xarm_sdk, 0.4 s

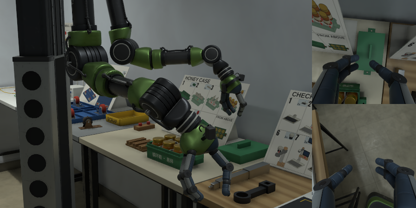R 424 -552 152, 22 -47 -86, -90 -43 0, 53, tips 0 -36 146, 12 35 147, -12 34 147. L 574 162 178, 21 23 -95, 65 -76 -4, 23, tips 0 21 145, 12 -19 147, -12 -19 147. Base. Camera 350 -1375 507, -5 98 -19, 100 5 0
right.set_servo_cartesian([424.5, -552.1, 151.8, -180.0, -31.1, -64.5])
right.set_gripper_position(358)
right.move_thumb(0.0, -35.7, 145.7)
right.move_index(11.5, 34.6, 146.5)
right.move_middle(-11.5, 34.4, 146.8)
left.set_servo_cartesian([574.3, 161.8, 178.0, -177.8, -18.0, 40.1])
left.set_gripper_position(157)
left.move_thumb(0.0, 21.0, 145.4)
left.move_index(11.5, -19.4, 146.5)
left.move_middle(-11.5, -19.4, 146.5)
base.move(0.0, 0.0, 0.0)

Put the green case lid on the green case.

right.set_servo_cartesian([424.7, -552.0, 151.7, -180.0, -31.1, -64.5])
right.set_gripper_position(359)
right.move_index(11.5, 35.1, 146.6)
right.move_middle(-11.5, 35.2, 146.8)
left.set_servo_cartesian([608.6, 156.2, 97.5, -177.9, -18.0, 40.2])
left.set_gripper_position(160)
left.move_thumb(0.0, 21.2, 145.5)
left.move_index(11.5, -19.7, 146.6)
left.move_middle(-11.5, -19.7, 146.6)
base.move(0.2, -0.1, 0.0)
